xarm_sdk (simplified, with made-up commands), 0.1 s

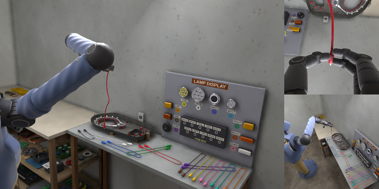R 446 -715 510, 57 -63 -53, 74 67 0, 4, tips 0 -15 159, 15 11 161, -15 13 161. Base. Camera -1272 -596 832, 94 -19 -28, -19 -98 4
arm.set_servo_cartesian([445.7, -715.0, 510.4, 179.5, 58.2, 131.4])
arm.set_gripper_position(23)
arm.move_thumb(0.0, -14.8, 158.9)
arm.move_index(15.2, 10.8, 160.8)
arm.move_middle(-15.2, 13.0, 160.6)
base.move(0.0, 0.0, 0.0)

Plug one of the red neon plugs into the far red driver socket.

arm.set_servo_cartesian([446.0, -715.1, 510.2, 179.6, 58.2, 131.5])
arm.set_gripper_position(0)
arm.move_thumb(0.0, 3.8, 146.7)
arm.move_index(15.2, -5.3, 150.7)
arm.move_middle(-15.2, -3.2, 151.4)
